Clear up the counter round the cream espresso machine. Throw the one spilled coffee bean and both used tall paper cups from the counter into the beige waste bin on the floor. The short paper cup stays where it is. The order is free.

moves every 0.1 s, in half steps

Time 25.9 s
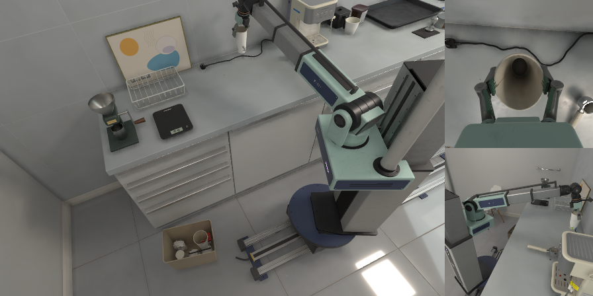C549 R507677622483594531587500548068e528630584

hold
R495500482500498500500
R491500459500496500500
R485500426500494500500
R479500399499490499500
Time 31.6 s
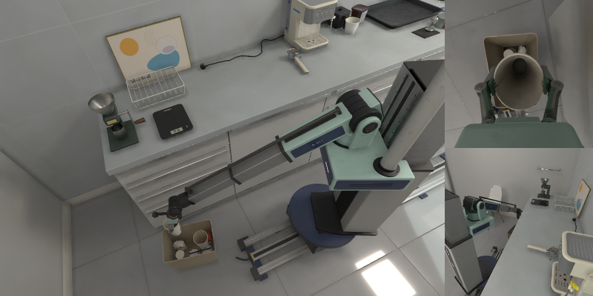C549 R392837397465594494484500599068e433772403

R484648493
R490634496
R494616497
R499598499
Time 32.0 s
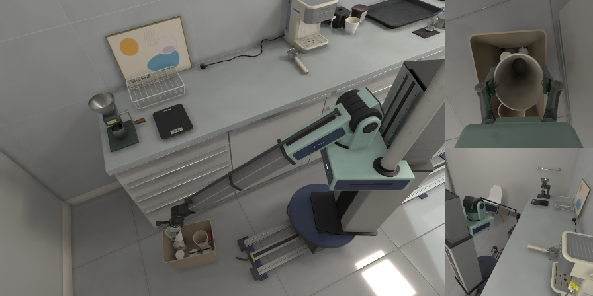C549 R389861396465594494483500599068e430794402

R499586499
R500578500
R500570500
R500558500
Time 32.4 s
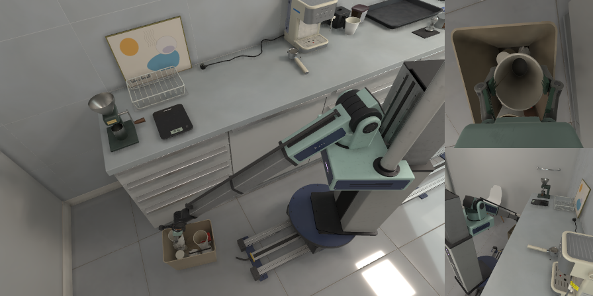C549 R389875395465594494483500599068e429807402

R501538501
hold
hold
hold
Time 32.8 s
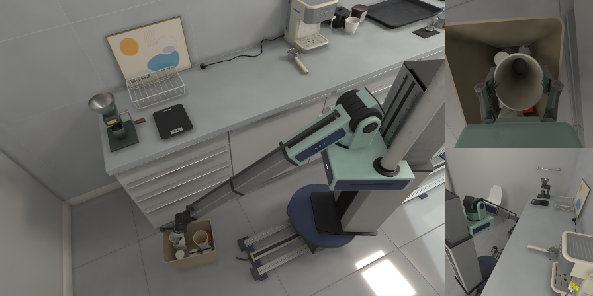C549 R389880396465594494483500599068e429811402

R500500500500500500528
hold
hold
hold
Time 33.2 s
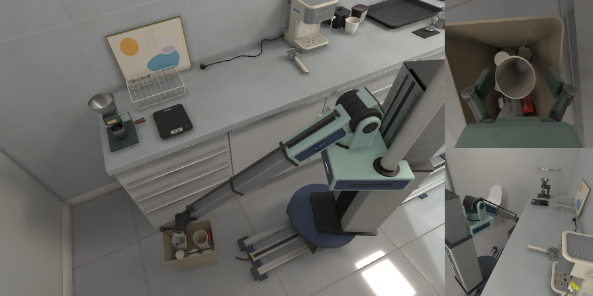C549 R389880396465594494483500599096e429811402

hold
hold
hold
R500480500
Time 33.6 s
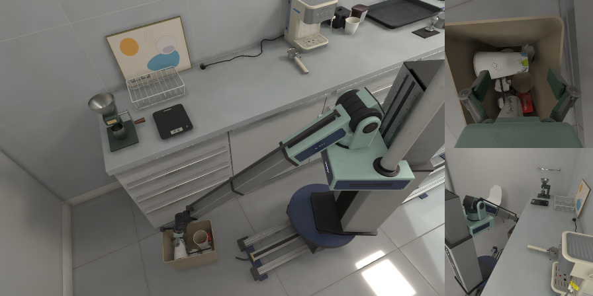C549 R389880396465594494483500599096e429811402

R500458500
R500422500
R500396500
R504370501
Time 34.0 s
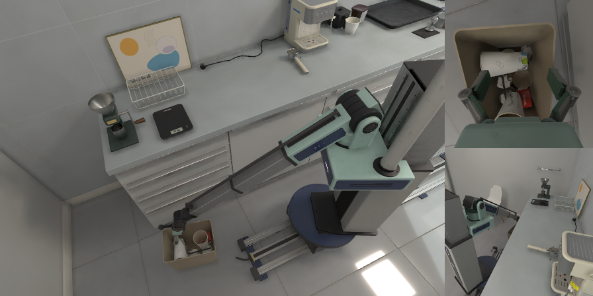C549 R389869396465594494483500599096e429802402

R506350503500502500500
R512342508
R515338511499502499500
R519340515499502499500
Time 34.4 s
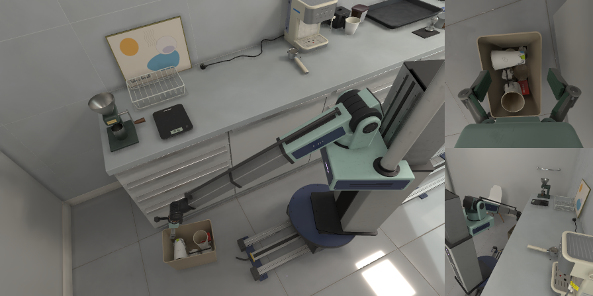C549 R391844397465594494484500599096e432778403

R525340518499502499500
R532342521499504499500
R536342526
R542344528500504497500
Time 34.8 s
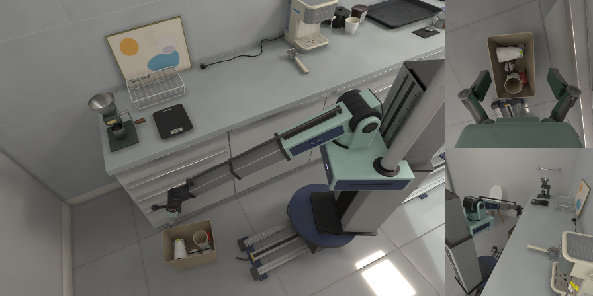C549 R395817400466594494486501599096e437753407

R545346531500504497500
R551350534500506497500
R555352538
R561354540500506497500
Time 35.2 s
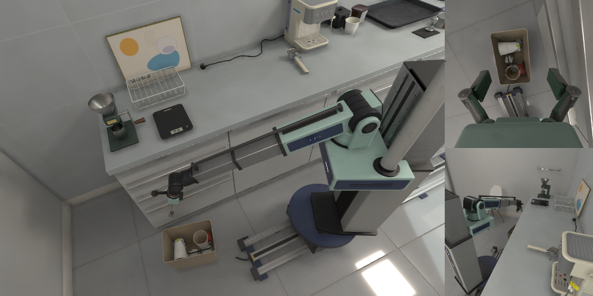C549 R404791406467594495488501599096e446729411

R567358543500506497500
R572360543498506496500
R577364544498506496500
R581366545500506497500
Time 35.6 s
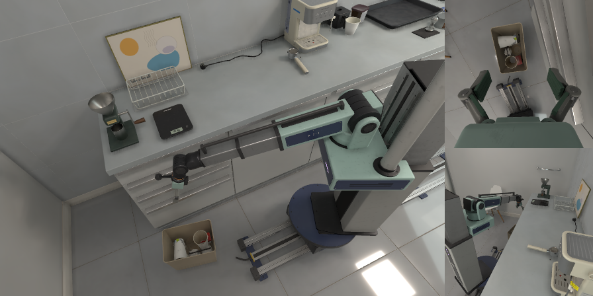C549 R414770412468595495491502600096e457708418

R584368545500508497500
R584368545500508497500
R584368545498508496500
R585370546498508496500
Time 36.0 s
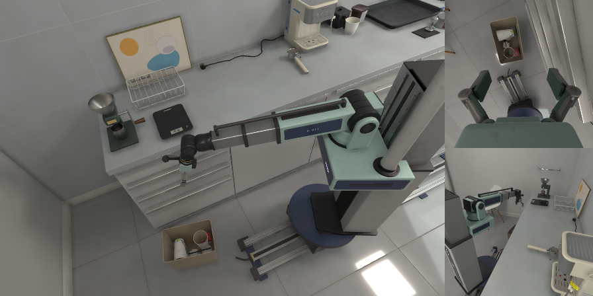C549 R429745420470595496496503600096e471688424

R585370549498508496500
R584372556500510497500
R581374562500512497500
R579378571499514499500
